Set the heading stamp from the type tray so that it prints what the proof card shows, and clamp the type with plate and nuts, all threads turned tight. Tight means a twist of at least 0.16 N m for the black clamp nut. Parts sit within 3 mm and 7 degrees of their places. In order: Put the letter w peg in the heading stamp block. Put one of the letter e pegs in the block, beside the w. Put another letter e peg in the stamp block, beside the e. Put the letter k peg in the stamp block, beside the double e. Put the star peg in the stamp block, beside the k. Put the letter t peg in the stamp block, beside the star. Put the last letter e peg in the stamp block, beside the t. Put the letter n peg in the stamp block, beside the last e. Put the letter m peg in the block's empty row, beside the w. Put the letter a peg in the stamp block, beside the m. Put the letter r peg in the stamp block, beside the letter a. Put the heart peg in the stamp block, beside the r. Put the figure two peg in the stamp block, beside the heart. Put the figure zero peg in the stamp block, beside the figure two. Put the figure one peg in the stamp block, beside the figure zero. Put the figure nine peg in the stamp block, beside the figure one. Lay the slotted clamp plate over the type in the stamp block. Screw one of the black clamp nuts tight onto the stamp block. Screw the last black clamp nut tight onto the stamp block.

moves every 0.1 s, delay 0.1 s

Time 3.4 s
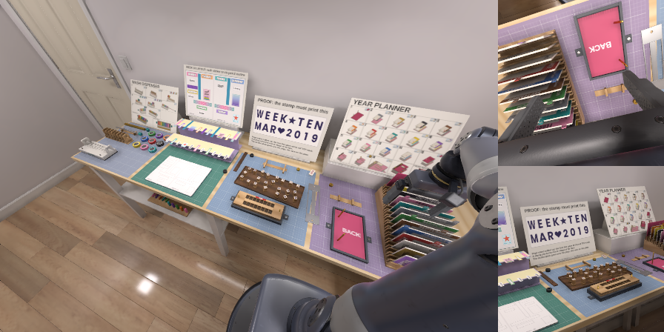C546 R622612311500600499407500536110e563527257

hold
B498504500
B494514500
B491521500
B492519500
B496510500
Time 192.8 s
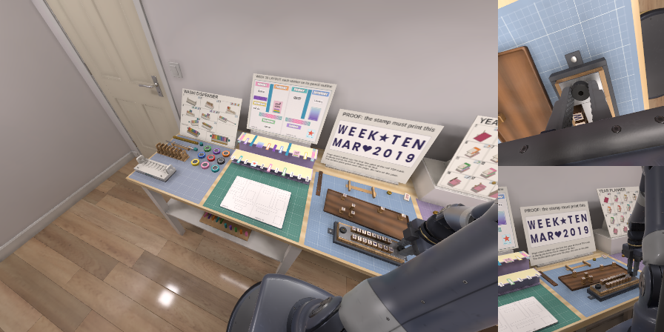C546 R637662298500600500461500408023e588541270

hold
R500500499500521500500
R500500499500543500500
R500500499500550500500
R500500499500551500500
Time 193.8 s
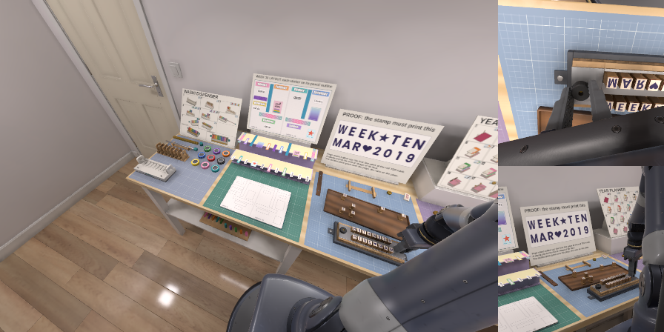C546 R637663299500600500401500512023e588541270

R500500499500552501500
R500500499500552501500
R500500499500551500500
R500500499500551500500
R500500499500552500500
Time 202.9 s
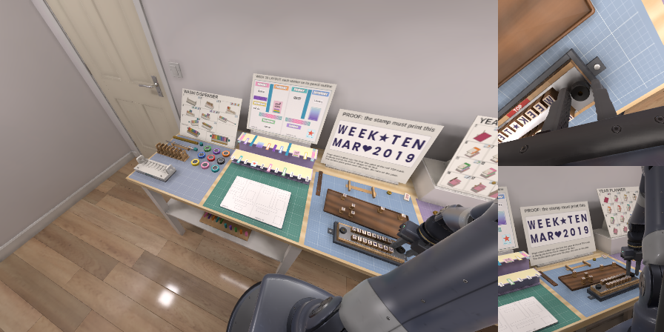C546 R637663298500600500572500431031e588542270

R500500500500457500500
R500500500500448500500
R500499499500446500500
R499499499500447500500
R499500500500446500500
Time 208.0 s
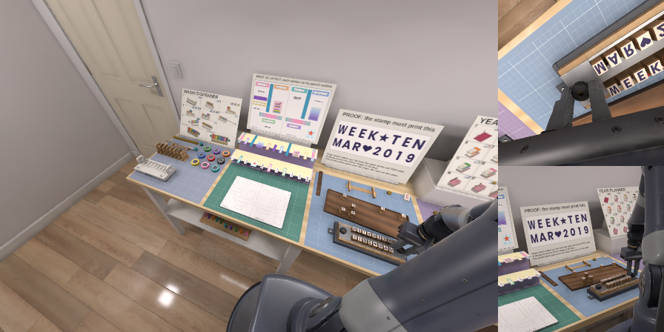C546 R637663298500600500428500569023e588542270

R500499500500554500500
R500499499500553500500
R500499499500553500500
R500499499501554500500
R500499500501555500500
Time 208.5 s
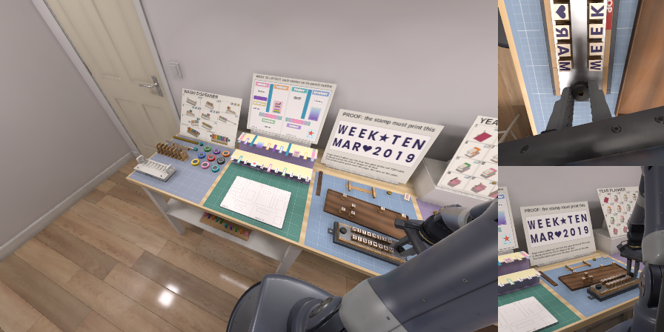C546 R637663298500600499521501598023e588542270

R500499500500555501500
R500500500500554501500
R500499499500554500500
R500500499500554500500
R500499499500555500500
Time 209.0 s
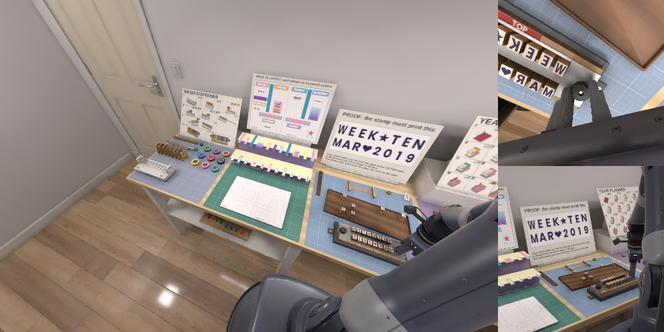C546 R637664299500600500594501533023e588542270

R500499499500553500500
R500499499500554500500
R500499499500551500510
R500499500500530500509
R499500500500511500500
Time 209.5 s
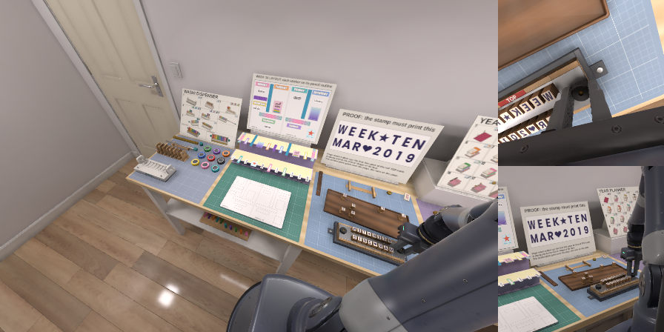C546 R637664298500600500578500438026e588542270

R499500500
R499500499500496500500
R500499499500477500500
R500499500500457500500
R500500500500448500500
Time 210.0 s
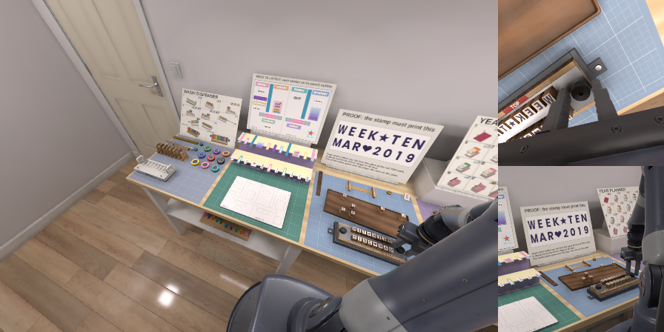C546 R637664298500600500581500442032e588542270

R499500500500446500500
R499500499500447500500
R500499499500445500500
R500499500500446500500
R500500500500447500500
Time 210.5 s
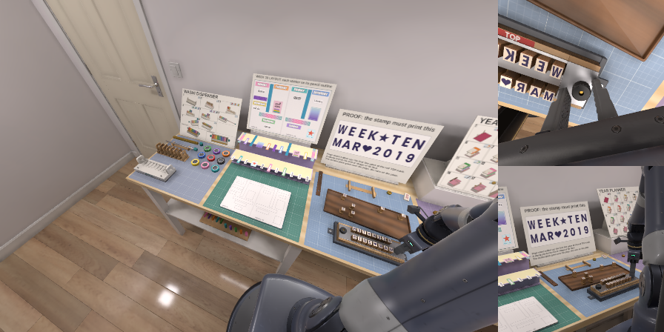C546 R637664298500600500592500538032e588542270

R500500500500447500500
R500500499500446500500
R499499499500447500500
R499499500500447500500
R500499500500446500500
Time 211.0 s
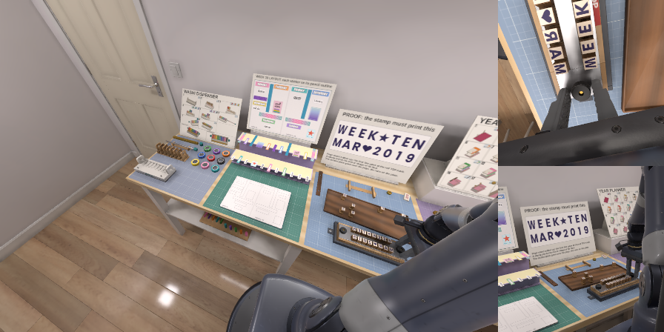C546 R637664298500600500517500599032e588542270

R500500500500446500500
R500500499500446500500
R499500499500447500500
R499500500500447500500
R500499500500446500500
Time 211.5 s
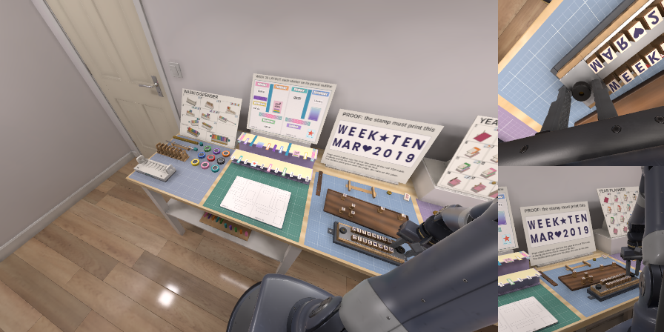C546 R637664298500600500425500566032e588542270

R500499500500447500500
R500499499500446500500
R500500500500446500500
R500500500500446500500
R499500500500445500500
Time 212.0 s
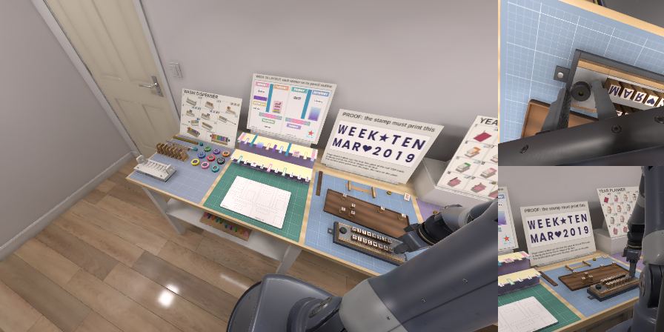C546 R637663298499600500404499470032e588542270

R499499499501446500500
R500499499501447500500
R500500499500447499500
R500500500500447499500
R500499500500451500500
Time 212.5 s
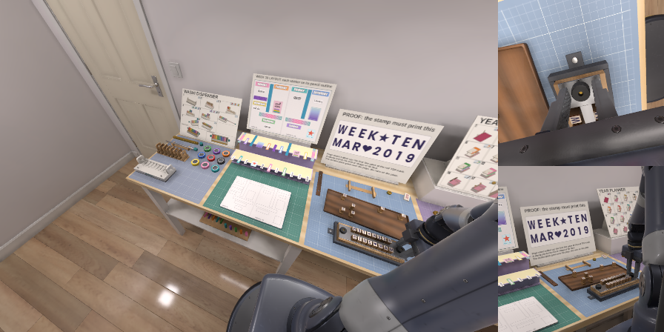C546 R637664298500600500477500403032e588542270

R500499500500470500500
R499500500500490500500
R499500499500498500500
R500500499500500500468
hold
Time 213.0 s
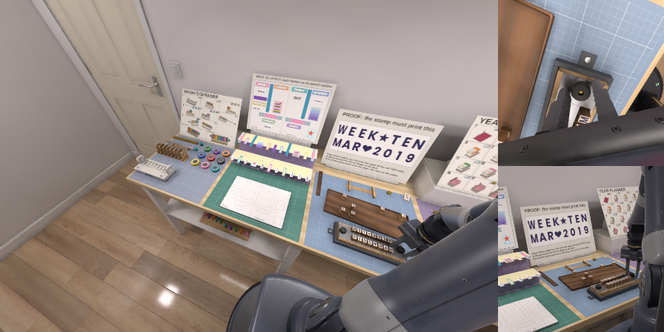C546 R637664298500600500524500403032e588542270

hold
hold
hold
hold
R500499500500523500500
R500499500500545500500
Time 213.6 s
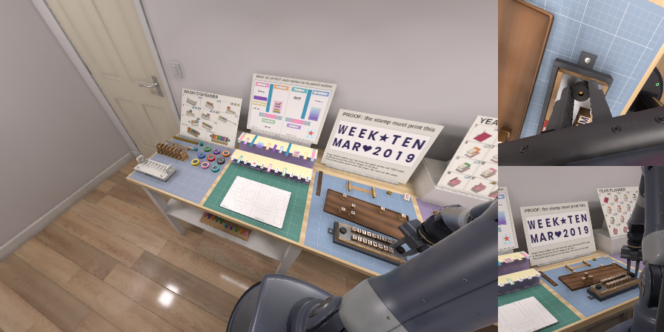C546 R637664298500600500524500403023e588542270

R500499500500553500500
R500499500500553500500
R500499500500553500500
R500499500500554500500
R500499499500554500500
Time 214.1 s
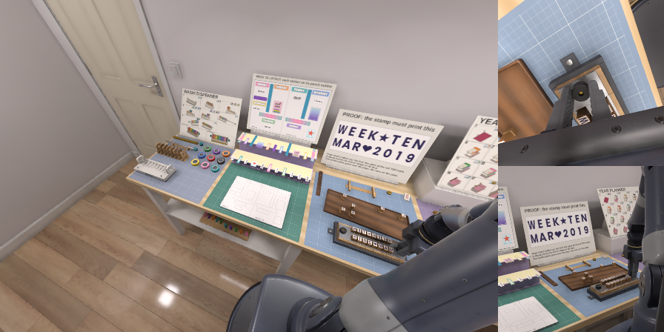C546 R637664299500600500435500424023e588542270

R500499499500553500500
R500499499500554500500
R500499500500554500500
R500499500500554500500
R500499500500554500500
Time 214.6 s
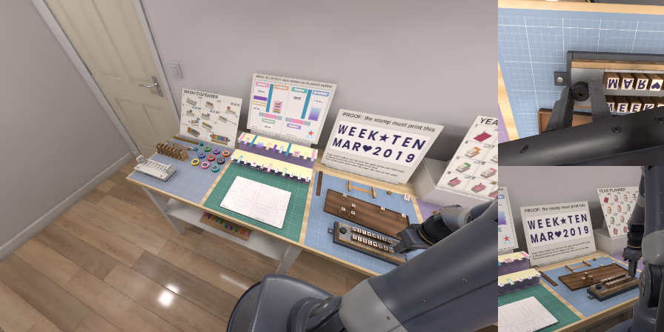C546 R637664298500600500401500515023e588542270

R500499499500554500500
R500499499500553500500
R500499499500553500500
R500499499500553500500
R500499499500553500500
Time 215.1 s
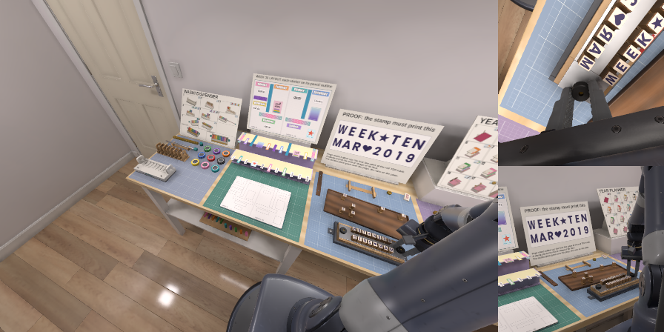C546 R637664298500600499462500592023e588542270

R500499499500555500500
R500499499501554500500
R500499499501553500500
R500499499500554500500
R500499499500554500500
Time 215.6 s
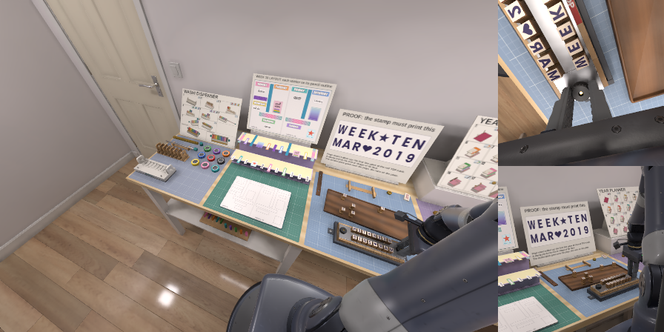C546 R637664298500600500558500581023e588542270

R500500499500554500500
R500500499500553500500
R500499499500553500500
R500499499500554500500
R500499499500554500500
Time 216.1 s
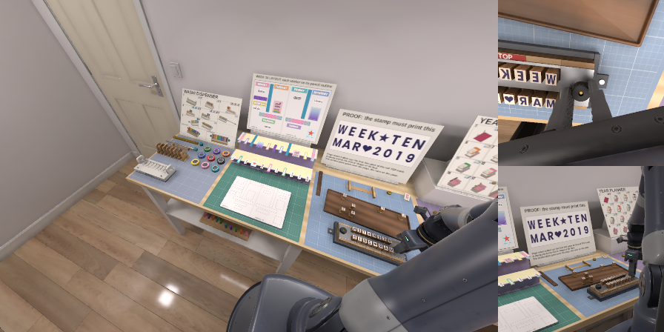C546 R637664298500600500600500493023e588542270

R500499499500550500510
R500499499500531500508
hold
R499500500
R499500500500496500500
